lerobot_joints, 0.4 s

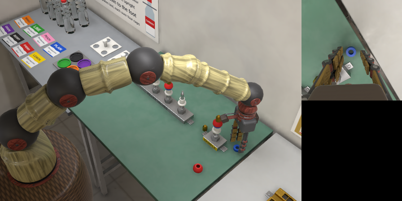R joints 28 52 19 54 0 55 2, 712 -365 44, 1 0 -100, -51 -86 0, 47. Torso joints 274. Base. Camera -88 -809 1203, 43 53 -73, 76 -65 -3
{"j1.pos": 28.3, "j2.pos": 52.1, "j3.pos": 18.7, "j4.pos": 53.8, "j5.pos": 0.2, "j6.pos": 54.8, "j7.pos": 2.2, "grip.pos": 35, "t1.pos": 273.5, "forward.pos": 0.0, "left.pos": 0.0, "turn_left.pos": 0.0}

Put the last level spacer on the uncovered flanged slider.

{"j1.pos": 28.2, "j2.pos": 52.2, "j3.pos": 18.7, "j4.pos": 53.7, "j5.pos": 0.2, "j6.pos": 54.7, "j7.pos": 2.3, "grip.pos": 35, "t1.pos": 273.5, "forward.pos": 0.0, "left.pos": 0.0, "turn_left.pos": 0.0}
